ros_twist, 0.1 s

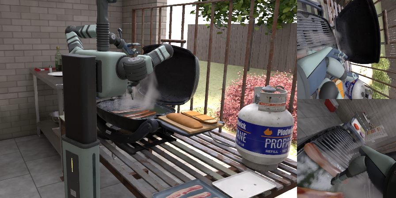R 423 161 333, 0 0 -100, 28 96 0, 61, tips 13 -11 103, 13 90 104, 5 36 65, -9 33 56. L 466 117 658, 68 -73 1, -48 -43 77, 39, tips 12 -4 104, 13 -74 105, 6 -37 62, -8 -34 55. Base. Camera -932 -1113 772, 75 61 -24, 64 -77 2

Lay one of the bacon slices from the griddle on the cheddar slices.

right_twist: {linear: {x: 0.002, y: 0.006, z: -0.058}, angular: {x: 0.00, y: 0.00, z: 0.00}}
right_gripper: {position: 0.054}
right_thumb: {thumb_x: 0.000, thumb_y: 0.034, thumb_z: 0.002}
right_index: {index_x: 0.000, index_y: -0.041, index_z: -0.020}
right_middle: {middle_x: 0.000, middle_y: 0.000, middle_z: 0.000}
right_ring: {ring_x: 0.000, ring_y: 0.000, ring_z: 0.000}
left_twist: {linear: {x: 0.000, y: 0.000, z: 0.000}, angular: {x: 0.00, y: 0.00, z: 0.00}}
left_gripper: {position: 0.039}
left_thumb: {thumb_x: 0.000, thumb_y: 0.000, thumb_z: 0.000}
left_index: {index_x: 0.000, index_y: 0.000, index_z: 0.000}
left_middle: {middle_x: 0.000, middle_y: 0.000, middle_z: 0.000}
left_ring: {ring_x: 0.000, ring_y: 0.000, ring_z: 0.000}
cmd_vel: {linear: {x: 0.000, y: 0.000}, angular: {z: 0.00}}
